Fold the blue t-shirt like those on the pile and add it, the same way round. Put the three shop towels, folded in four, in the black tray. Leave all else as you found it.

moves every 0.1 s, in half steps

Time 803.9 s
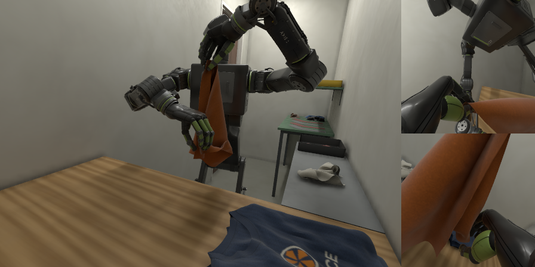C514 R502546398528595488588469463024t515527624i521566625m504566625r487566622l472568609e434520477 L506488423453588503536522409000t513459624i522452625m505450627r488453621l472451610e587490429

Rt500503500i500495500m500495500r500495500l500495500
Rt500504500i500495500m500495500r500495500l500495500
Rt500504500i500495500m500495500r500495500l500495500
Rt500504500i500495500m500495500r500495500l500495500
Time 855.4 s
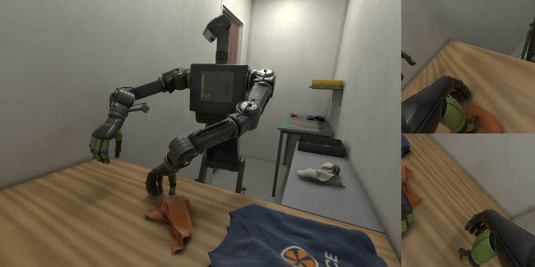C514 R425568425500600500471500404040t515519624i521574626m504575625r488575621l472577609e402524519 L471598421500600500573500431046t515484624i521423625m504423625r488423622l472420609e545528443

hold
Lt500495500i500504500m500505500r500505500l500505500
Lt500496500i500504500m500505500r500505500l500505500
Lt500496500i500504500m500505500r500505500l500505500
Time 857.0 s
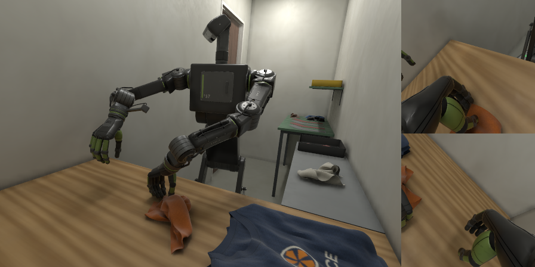C514 R425568425500600500471500404040t515519624i521574626m504575625r488575621l472577609e402524519 L471598421500600500573500431020t515482624i521444625m504450626r488449622l472448609e545528443

Li500505500r500505500l500504500
Li500505500m500503500
Li500505500
L506504503i500505499
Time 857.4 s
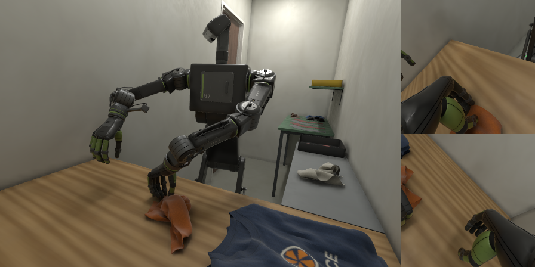C514 R425568425500600500471500404040t515519624i521574626m504575625r488575621l472577609e402524519 L471598421500600500573500431015t515481624i521449626m504454625r488453622l472451609e545528443

Lt501488499m500501499
Lt502475495i499509496m501505497
Lt504463489i499514493m501508495
Lt504467487i498515493m501507496
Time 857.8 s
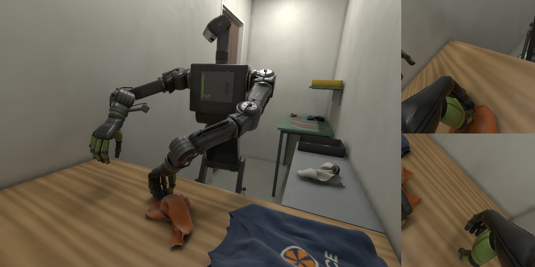C514 R425568424500600500471501404040t515519624i521574626m504575625r488575621l472577609e402524519 L471599421500600500573500431000t515467623i519454624m505456624r488453622l472451609e545529443

Li499516492
L503502503t504472488i499518491
L503502503t504477489
hold
Lt504477489
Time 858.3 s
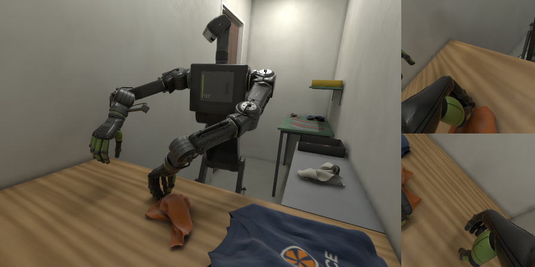C514 R425568425500600500471500404040t515519624i521574626m504575625r488575621l472577609e402524519 L471599421500600500573500431000t514459621i521454624m504458623r488453622l472451609e544529443

L503504503
hold
hold
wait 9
L503496503
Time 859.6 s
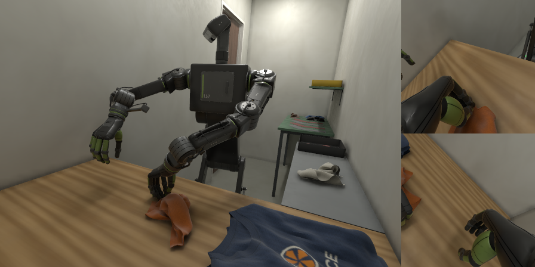C514 R425568425500600500471500404040t515519624i521574626m504575625r488575621l472577609e402524519 L471599421500600500573500431000t514459621i521454624m504458623r488453622l472451609e544529443

L504494501
L506490500
L506484503
L506480503
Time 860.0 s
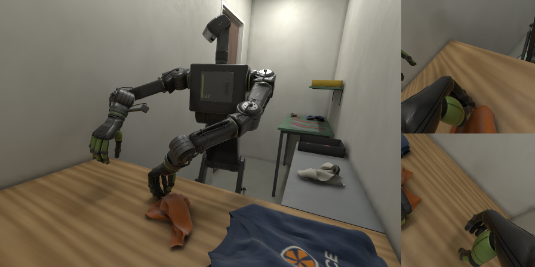C514 R425568424501600500471501404040t515519624i521574626m504575625r488575621l472577609e402524519 L471597421500600500573500431000t514459621i521454624m504458623r488453622l472451609e546528442

L504478501
L504478501
L503480503500502500500
L503480503
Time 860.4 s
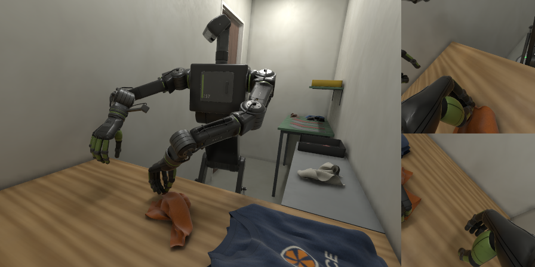C514 R425568424500600500471500404040t515519624i521574626m504575625r488575621l472577609e402524519 L472594421500600500572500431000t514459621i521454624m504458623r488453622l472451609e548527441

L504480501
L506480500
L504480501
L503484503
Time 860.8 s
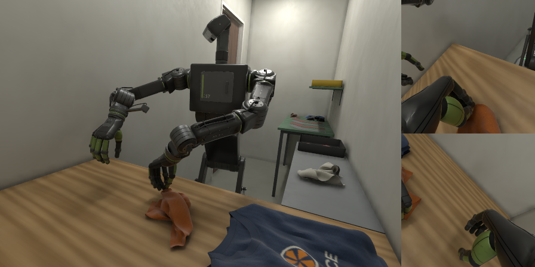C514 R425568424500600500471501404040t515519624i521574626m504575625r488575621l472577609e402524519 L472590421500600500572500431000t514459621i521454624m504458623r488453622l472451609e549526439

L501488501
hold
hold
hold
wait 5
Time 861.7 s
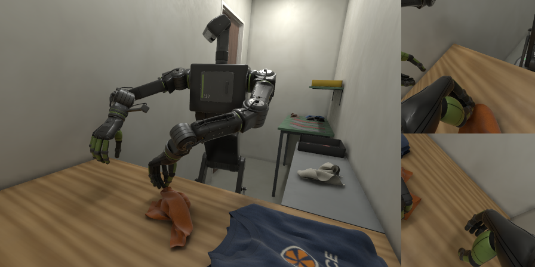C514 R425568424500600500471501404040t515519624i521574626m504575625r488575621l472577609e402524519 L472589421500600500572500431000t514459621i521454624m504458623r488453622l472451609e549525439

hold
hold
hold
hold
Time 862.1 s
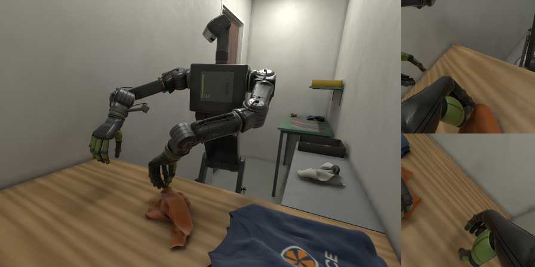C514 R425568424500600500471501404040t515519624i521574626m504575625r488575621l472577609e402524519 L472589421500600500572500431000t514459621i521454624m504458623r488453622l472451609e549525439

hold
hold
hold
hold
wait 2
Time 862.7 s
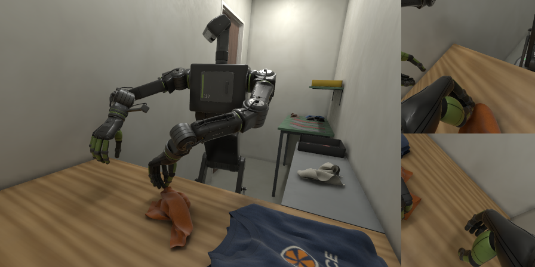C514 R425568424500600500471501404040t515519624i521574626m504575625r488575621l472577609e402524519 L472589421500600500572500431000t514458621i521454624m504458623r488453622l472451609e549525439

hold
hold
hold
hold
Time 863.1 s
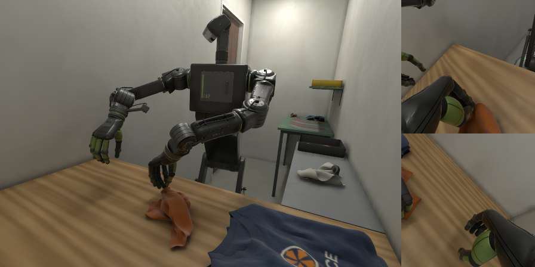C514 R425568424500600500471501404040t515519624i521574626m504575625r488575621l472577609e402524519 L472589421500600500572500431000t514458621i521454624m504458623r488453622l472451609e549525439

Lt505477489
hold
hold
hold
L504494501i498515491m501501497r500496500l500496500
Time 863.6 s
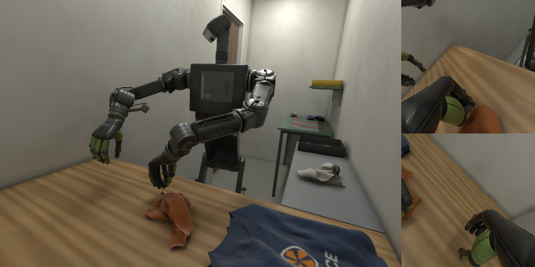C514 R425568424500600500471501404040t515519624i521574626m504575625r488575621l472577609e402524519 L472589421500600500572500431000t514457620i521453625m504458623r488453622l472451609e549525439

L507486501500496500500
L507480501500494500500i498516491
L507484501t504482491i498516492m501503498
Lt503491495i499512495m500501500
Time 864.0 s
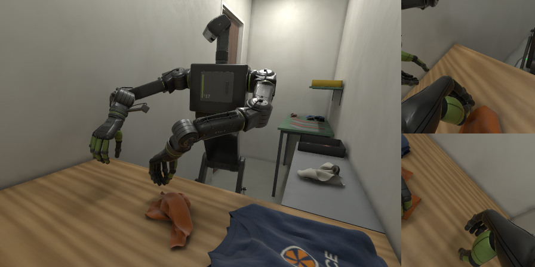C514 R425568424500600500471500404040t515519624i521574626m504575625r488575621l472577609e402524519 L473586420500600500574500433000t515455620i522450625m504455623r488449622l472447609e552524438

Lt501499499i500507498m500498501
Lt500505501i499503499m499497502
Lt499509501i499498500m499491502r499495501l499495501
Lt499519503i501485503m498477505r499483501l498485501
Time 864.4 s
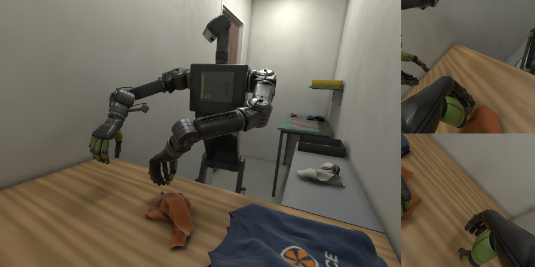C514 R425568424501600500471501404040t515519624i521574626m504575625r488575621l472577609e402524519 L473586421500600500574500433000t514462621i522450625m503448625r487446622l472444610e552524438

Lt500526503i501470503m500470503r500474500l499477500
Lt500522502i500474500m501480500l501479499
Lt500512501i498484499m501488498r501491499
Li498494498r500495499l501494499
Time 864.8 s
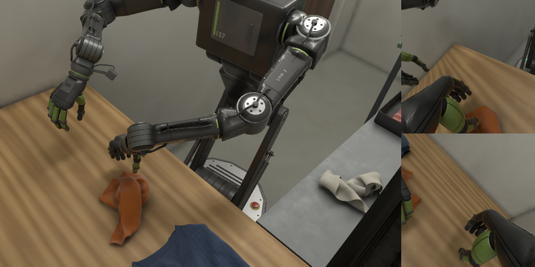C542 R427708477501600500444501417040t515519624i521574626m504575625r488575621l472577609e433664575 L471726460500600500551500414051t514487624i522420627m504422626r488423622l472420609e552664453

hold
Li500500499
Lt501499500
Li500501499
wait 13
L507498499500504500500t500499500m500501499r500504500l500504500
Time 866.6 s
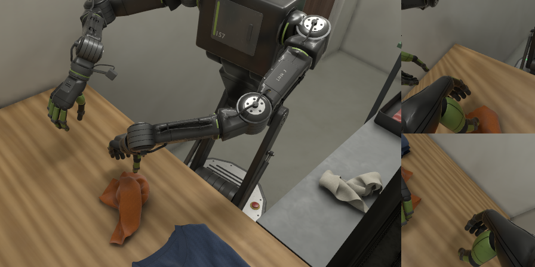C542 R427708477501600500444501417040t515519624i521574626m504575625r488575621l472577609e433664575 L471726460500600500551500414051t515486624i521421625m504420626r487420621l472418609e552664453

L512498495500508500500t501490499i500505500m501504499
L515500492500514500500t500496501i500504501
L517502493500518500500t501489499i500505500m500504500
L516504495499520502500t500501500i499500500m499500500
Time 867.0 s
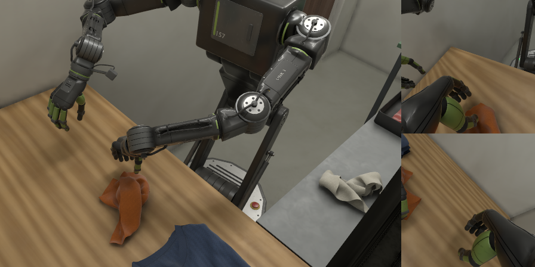C542 R427708477501600500444501417040t515519624i521574626m504575625r488575621l472577609e433664575 L474726458500600500542500409040t515479624i521425625m504424625r487424621l472422609e551664454

L514504494499520502500i500499500m500501500
L513506498500516500500i500499500
L509508500
L505512503498504499500
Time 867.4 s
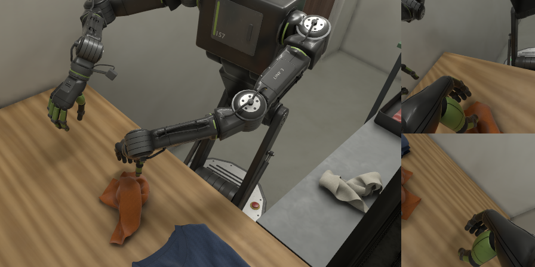C542 R427708477501600500444501417040t515519624i521574626m504575625r488575621l472577609e433664575 L476728457500600500532500405041t515481624i521425625m504425625r487424621l472422609e549664455

L504514502
L504516502
L506516501
L504516502
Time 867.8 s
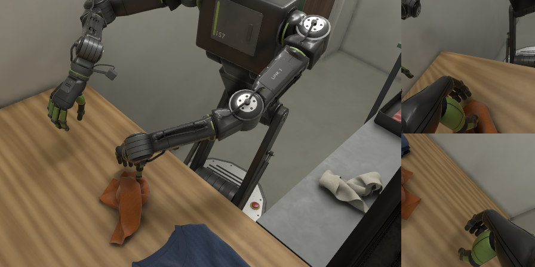C542 R427708477501600500444501417040t515519624i521574626m504575625r488575621l472577609e433664575 L476732457500600500531500405041t515481624i521425625m504425625r487424621l472422609e548666457

L504516502
L504512502
L504510500
hold
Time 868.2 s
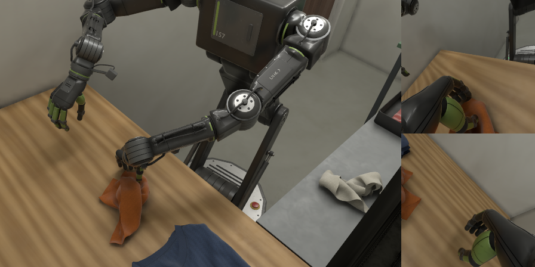C542 R427708477501600500444501417040t515519624i521574626m504575625r488575621l472577609e433664575 L476736457500600500531500405041t515481624i521425625m504425625r487424621l472422609e547667459

hold
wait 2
L504498502
L504500502
L503502504502500501500
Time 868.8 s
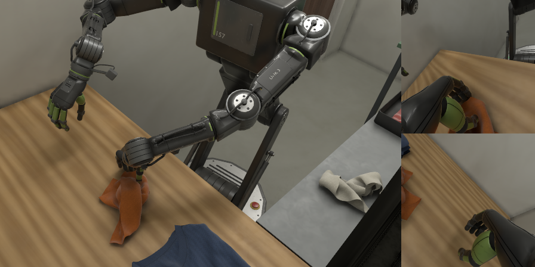C542 R427708477501600500444500417040t515519624i521574626m504575625r488575621l472577609e433664575 L476736457500600500531499405041t515481624i521425625m504425625r487424621l472422609e546667459

L503502504
hold
hold
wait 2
Lt500496500i500504500m500504500r500505500l500506500
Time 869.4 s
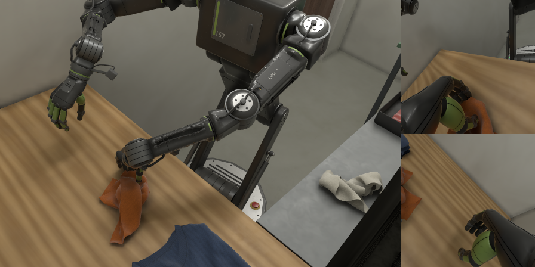C542 R427708477501600500444501417040t515519624i521574626m504575625r488575621l472577609e433664575 L476737458500600500531500405041t515481624i521425625m504425625r487424621l472423609e546667460

hold
Lt500496500i500504500m500504500r500505500l501506500
Lt500497500i500504500m500504500r500505500l501505500
Lt500497500i500504500m500504500r500505500l500505500
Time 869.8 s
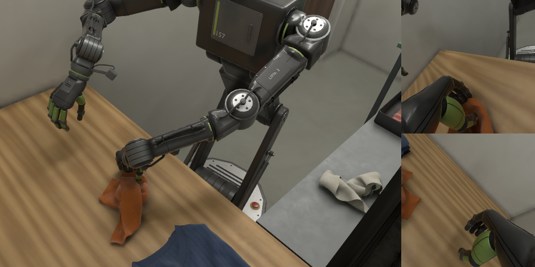C542 R427708477501600500444501417040t515519624i521574626m504575625r488575621l472577609e433664575 L476737458500600500531500405031t516477624i521431625m504431625r487432621l473431609e546667460

Lt499497500i500504500m500504500r500505500l500505500
Lt499496500i500504500m500504500r500505500l500505500
Lt500496500i500504500m500504500r500505500l500505500
Lt500496500i500504500m500504500r500505500l500505500
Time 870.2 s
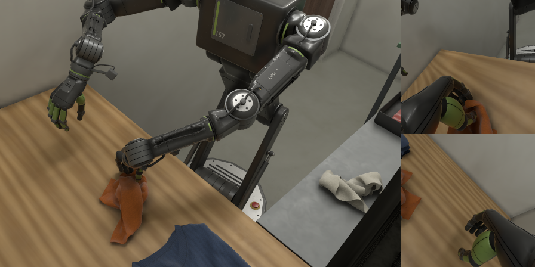C542 R427708477501600500444501417040t515519624i521574626m504575625r488575621l472577609e433664575 L476737458500600500531500405023t515473624i521435625m504436625r487437622l472437609e546667460

Lt500496500i500504500m500504500r500505500l500505500
Lt500496500i500504500m500504500r500505500l500505500
Lt500496500i500504500m500505500r500505500l500505500
Lt500495500i500505500m500505500r500505500l500505500
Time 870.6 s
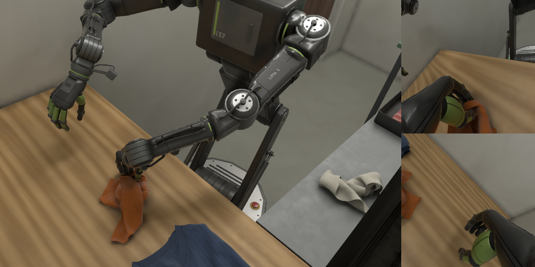C542 R427708477501600500444501417040t515519624i521574626m504575625r488575621l472577609e433664575 L476737458500600500531500405012t515468624i521441625m504442625r487444622l472444609e546667460

Lt500495500i500505500m500505500r500505500l500505500
Lt500495500i500505500m500505500r500505500l500505500
Lt500495500i500505500m500505500r500506500l500505500
Lt500494500i500506500m500505500
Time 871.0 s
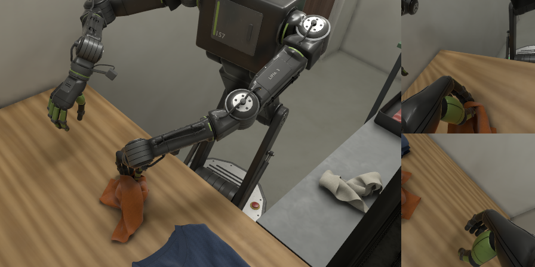C542 R427708477501600500444501417040t515519624i521574626m504575625r488575621l472577609e433664575 L476737458500600500531500405005t515466625i521444627m504447626r487451622l472450609e546667460

Li500507499m500506500
Lt501495499i500505499m500504500
Lt502483494i499511496m500504497
Lt503470487i498517493m500508495
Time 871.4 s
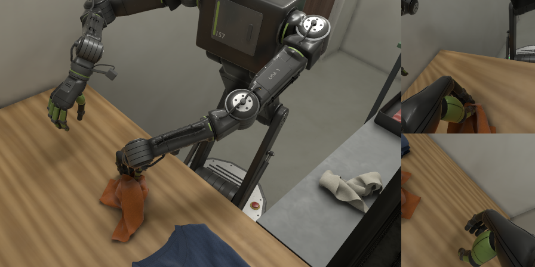C542 R427708477501600500444501417040t515519624i521574626m504575625r488575621l472577609e433664575 L476737458500600500531500405000t515462625i521449626m504450626r487453622l472451609e546667460

Lt505462481i497522490m501511494
hold
hold
hold
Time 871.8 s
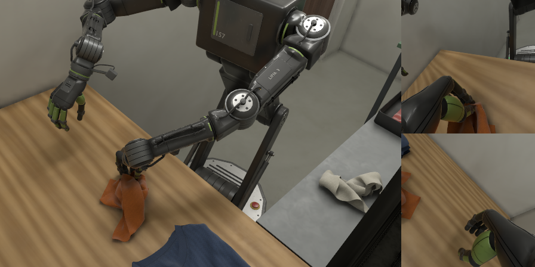C542 R427708477501600500444501417040t515519624i521574626m504575625r488575621l472577609e433664575 L476737458500600500531500405000t515461625i522449626m506450626r487453622l472451609e546667460

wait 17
L504494500
L506490501
L506486501499498502500
L506482501499496502500
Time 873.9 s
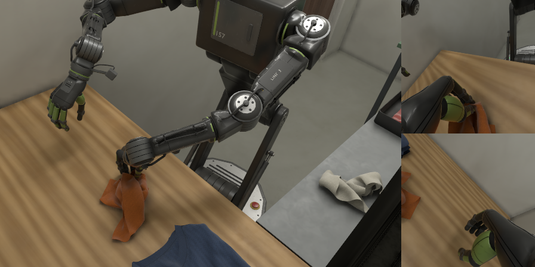C542 R427708477501600500444501417040t515519624i521574626m504575625r488575621l472577609e433664575 L476735458499600500532500405000t515461625i522449626m506450626r487453622l472451609e548667458

L504480500500496500500
L504478500500496500500
L504478500
L507480499500498500500
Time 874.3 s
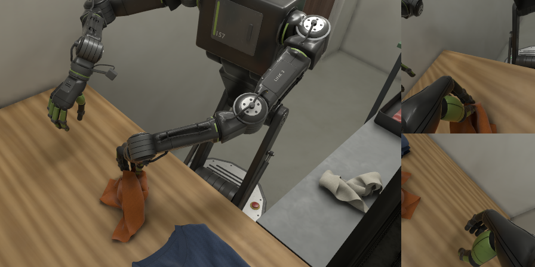C542 R427708477501600500444500417040t515519624i521574626m504575625r488575621l472577609e433664575 L476731457499600500534500406000t515461625i522449626m506450626r487453622l472451609e551666455

L507480499500496500500
L505480498
L504480500500498500500
L504480500500498500500e502486492
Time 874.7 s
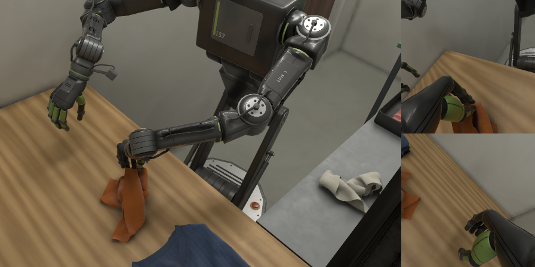C542 R427708477501600500444501417040t515519624i521574626m504575625r488575621l472577609e433664575 L477727457500600500536500407000t515461625i522449626m506450626r487453622l472451609e553665453

L504484500500498500500
L504488500500498500500
L504494502
hold
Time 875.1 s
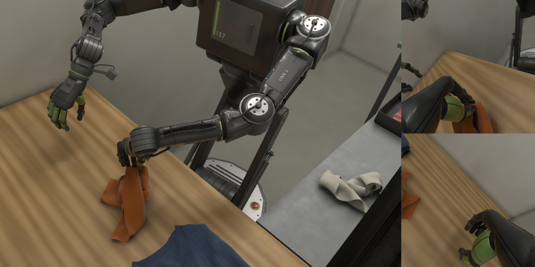C542 R427708477501600500444501417040t515519624i521574626m504575625r488575621l472577609e433664575 L477725457500600500537500407000t515461625i522449626m506450626r487453622l472451609e554664451

hold
hold
L505488498500496500500
L508476497500492500500
L510466494500488500500
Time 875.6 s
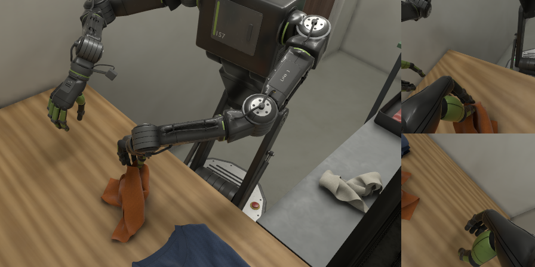C542 R427708477501600500444501417040t515519624i521574626m504575625r488575621l472577609e433664575 L477723456500600500540500408000t515461625i522449626m506450626r487453622l472451609e556663450

L514460491500484500500
L514456489502482501500
L514454489502482501500
L515456488500482500500
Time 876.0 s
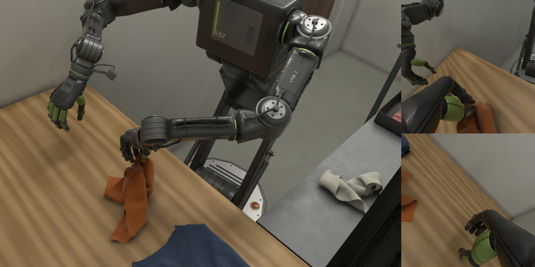C542 R427708477501600500444500417040t515519624i521574626m504575625r488575621l472577609e433664575 L480713454500600500553500415000t515461625i522449626m506449626r487453622l472451609e562661445

L518458487500480500500
L519464485500480500500
L519468485500482500500e529482483
L519474485502480501500e529484483
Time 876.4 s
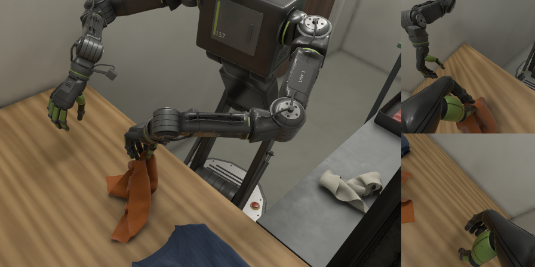C542 R427708477501600500444501417040t515519624i521574626m504575625r488575621l472577609e433664575 L484706450500600500564500423000t515461625i522449626m506449626r487453622l472451609e570657441

L519480485502478501500
L523486485500478500500
L526484484500478500500
L528486485500478500500
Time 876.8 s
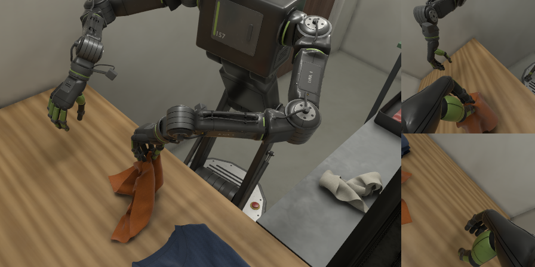C542 R427708477501600500444501417040t515519624i521574626m504575625r488575621l472577609e433664575 L488703447500600500576500435000t515461625i522449626m507449626r487453622l472451609e578655438

L530488486500476500500
L532490487500476500500
L534490486500476500500
L536490487500478500500
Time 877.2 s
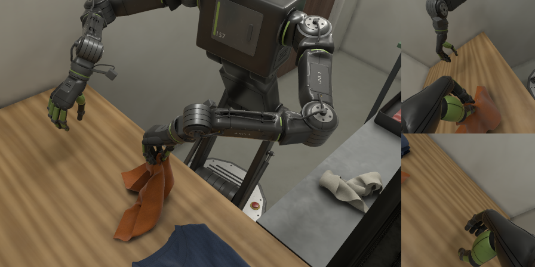C542 R427708477501600500444501417040t515519624i521574626m504575625r488575621l472577609e433664575 L495701444500600500587500450000t515461625i522449626m507449626r487453622l472451609e588654436

L536492487500478500500
L536494487500476500500
L536494487500476500500
L536496487500476500500
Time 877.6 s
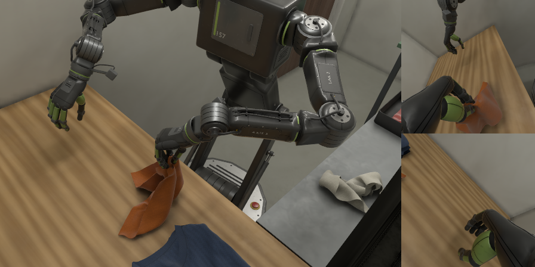C542 R427708477501600500444501417040t515519624i521574626m504575625r488575621l472577609e433664575 L502700441500600500594500466000t515461625i522449626m507449626r487453622l472451609e598653435

L536498487500476500500
L534500486500478500500e540488501
L534500486500478500500
L534502486500476500500
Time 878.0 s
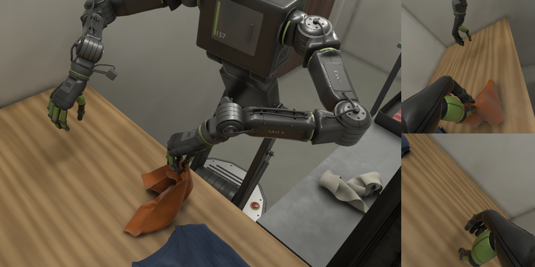C542 R427708477501600500444500417040t515519624i521574626m504575625r488575621l472577609e433664575 L508700438500600500598500481000t515461625i522449626m507449626r487453622l472451609e607651435

L535504489500476500500
L536506487500476500500
L538506488500478500500
L535508489500478500500
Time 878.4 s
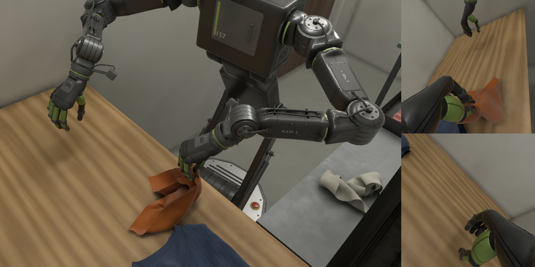C542 R427708477501600500444501417040t515519624i521574626m504575625r488575621l472577609e433664575 L517702434500600500600500500000t515461625i522449626m507449627r487453622l472451609e615651437

L530506491500480500500
L524506492500486500500
L519504494500490500500
L511502497500494500500
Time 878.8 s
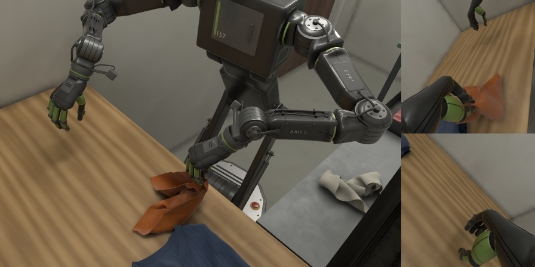C542 R427708477501600500444501417040t515519624i521574626m504575625r488575621l472577609e433664575 L521704433500600501600500510000t515461625i522449626m507449627r487453622l472451609e621651438

hold
L501498503
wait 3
R505498498497500496500t500498500i500502500m500502500r500502500l500502500 L498490499
R509498496497498494500 L495482497499500502500
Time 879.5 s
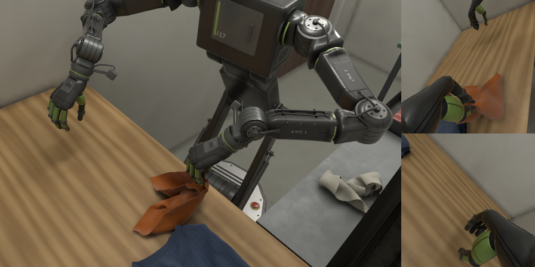C542 R428708477501600500444501417041t515519624i521575626m504575625r488575621l472577609e433664575 L521703432500600501599500511000t515461625i522449626m507449627r487453622l472451609e621651438

R513498496494498490500 L490474497
R514496494490498488500 L487468495499498502500
R518498491489498486500 L485462494
R521500490489496486500 L483460493499500502500
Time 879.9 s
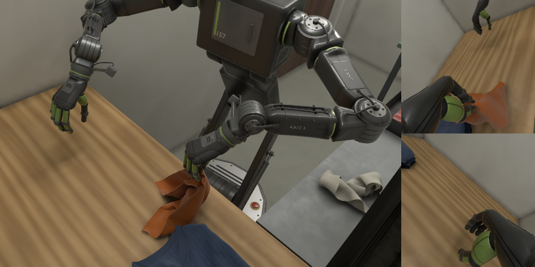C542 R431708475510599494446501416044t515518624i521576626m504577625r488576621l472578609e433665576 L518697431499600500599501512000t515461625i522449626m507449627r487453622l472451609e619649437

R521498490490496484500 L483460493
R519498490489498483500 L483458493498500504500
R522498489489498483500 L483458493
R522498489489496483500 L482460495499500502500
